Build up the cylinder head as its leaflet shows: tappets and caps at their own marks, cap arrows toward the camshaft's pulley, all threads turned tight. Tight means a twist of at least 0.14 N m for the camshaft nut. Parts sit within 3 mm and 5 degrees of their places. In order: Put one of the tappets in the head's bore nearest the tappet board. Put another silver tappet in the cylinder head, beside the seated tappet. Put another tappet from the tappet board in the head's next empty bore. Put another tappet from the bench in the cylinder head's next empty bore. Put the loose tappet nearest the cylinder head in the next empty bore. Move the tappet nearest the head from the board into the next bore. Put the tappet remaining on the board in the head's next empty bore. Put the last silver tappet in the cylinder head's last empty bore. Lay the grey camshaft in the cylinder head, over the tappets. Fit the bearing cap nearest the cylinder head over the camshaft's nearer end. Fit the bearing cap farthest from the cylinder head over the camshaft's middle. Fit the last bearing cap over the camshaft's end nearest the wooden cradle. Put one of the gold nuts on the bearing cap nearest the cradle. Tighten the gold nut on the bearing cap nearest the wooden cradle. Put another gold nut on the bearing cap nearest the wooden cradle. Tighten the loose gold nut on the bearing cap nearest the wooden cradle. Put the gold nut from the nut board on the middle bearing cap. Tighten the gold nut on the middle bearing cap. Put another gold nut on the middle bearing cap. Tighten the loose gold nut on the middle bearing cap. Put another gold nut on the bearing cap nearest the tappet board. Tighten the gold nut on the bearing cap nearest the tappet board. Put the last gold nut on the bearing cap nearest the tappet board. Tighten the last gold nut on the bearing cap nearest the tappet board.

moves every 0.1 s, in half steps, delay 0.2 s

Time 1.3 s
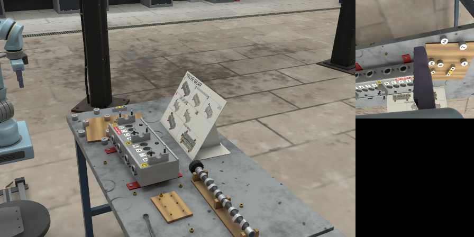C526 R343646634501600499457501590072e290611694

hold
B500498500
B500493500
B500485500
B500477500
B500469500
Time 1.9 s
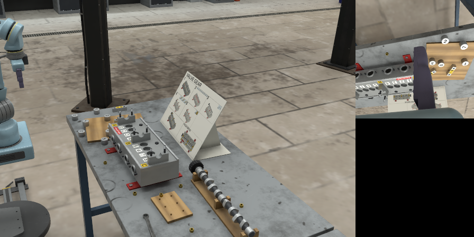C526 R344646632501600499457501590072e290610693

B500463500
B500457501
B500451501
B500446500
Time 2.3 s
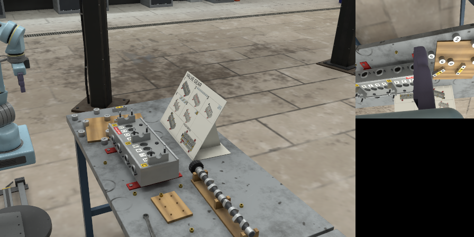C526 R350646619501600499457501590072e296610682

B500442500
B501438500
B501434501
B500433501
